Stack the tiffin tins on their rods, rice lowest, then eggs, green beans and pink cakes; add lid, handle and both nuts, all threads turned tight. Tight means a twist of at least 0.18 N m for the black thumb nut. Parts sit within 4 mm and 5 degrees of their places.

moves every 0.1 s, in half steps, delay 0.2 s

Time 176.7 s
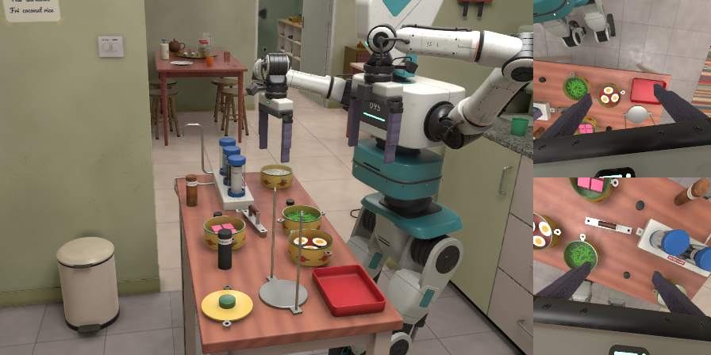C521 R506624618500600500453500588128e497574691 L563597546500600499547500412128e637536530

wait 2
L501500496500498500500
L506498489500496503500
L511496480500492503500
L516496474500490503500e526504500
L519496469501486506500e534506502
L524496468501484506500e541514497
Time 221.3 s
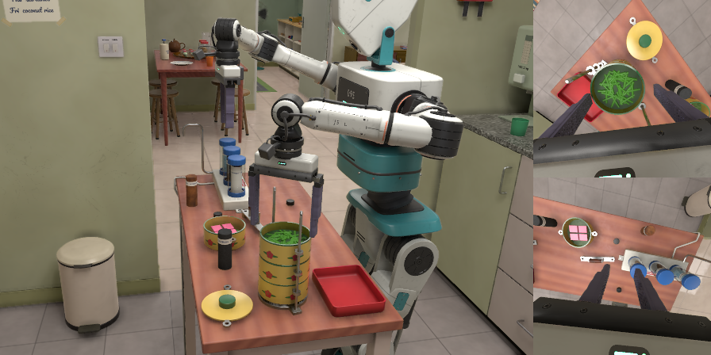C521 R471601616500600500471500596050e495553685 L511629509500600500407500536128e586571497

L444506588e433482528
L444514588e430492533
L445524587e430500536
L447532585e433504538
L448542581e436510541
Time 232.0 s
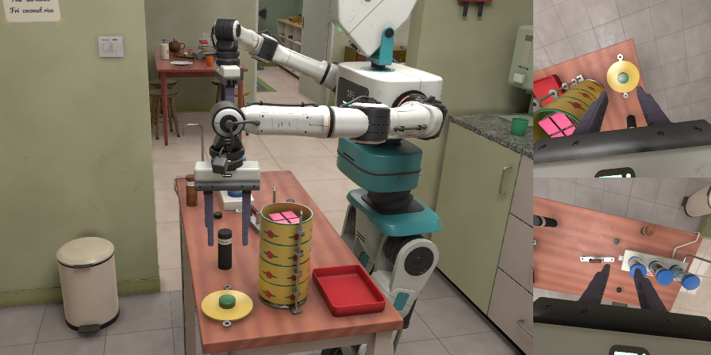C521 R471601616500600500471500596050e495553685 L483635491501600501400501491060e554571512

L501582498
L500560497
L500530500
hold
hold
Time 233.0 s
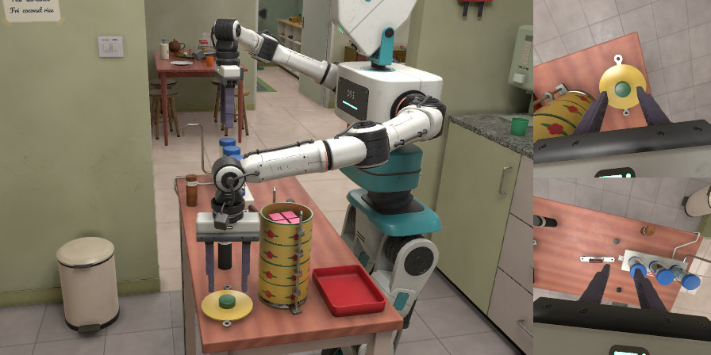C521 R471601616500600500471500596050e495553685 L483660491500600500400500491060e554581511

L500534500
L500532500
L499526502
L499514502
hold
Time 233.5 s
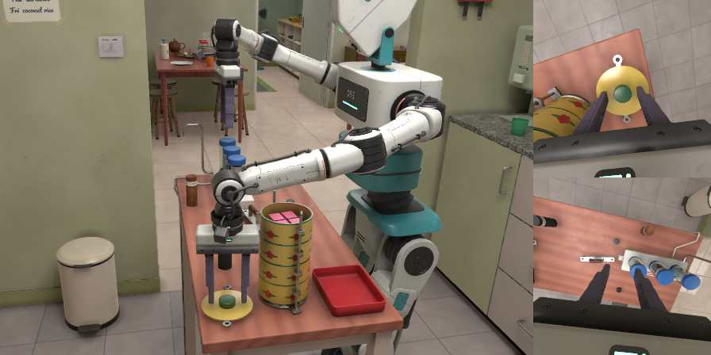C521 R471601616500600500471500596050e495553685 L483667491500600500400500491060e553585512

hold
L500500497500500500471
hold
hold
hold
hold
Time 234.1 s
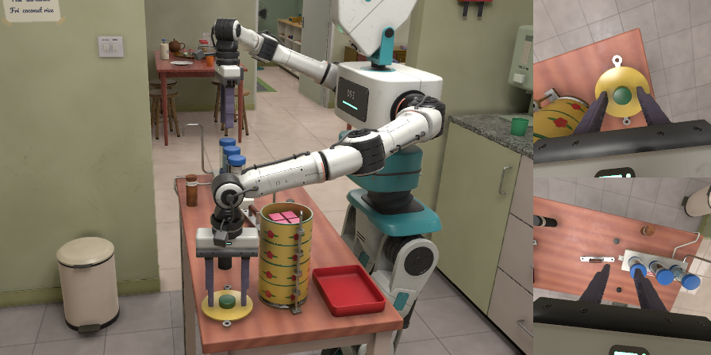C521 R471601616500600500471500596050e495553685 L483669491500600500400500491051e553586513

hold
L500500500500500500494
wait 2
L500472500
L500442500
Re500500500 L500414500e508454493
L500396503e507448495
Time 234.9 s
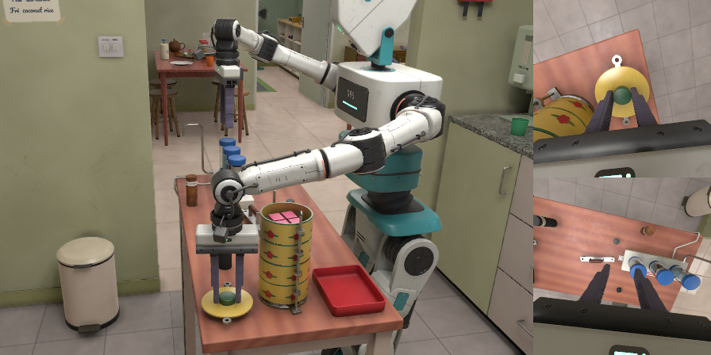C521 R471601616500600500471500596050e495553685 L482665491500600500400500491036e553585512

L500388500e503450500
L500390500e501452506
L500390500e494454511
L502390501e493454515
L506392502500498500500e495450516
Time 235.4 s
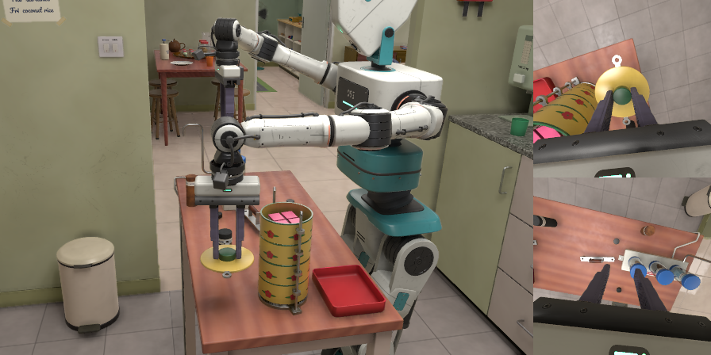C521 R471601616500600500471500596050e495553685 L483636491500600500400500491036e555572511

L515396507500494500500
L539410519500486500500
L564426529498478499500
L580446534501474498500
L584462537501472498500e583488461
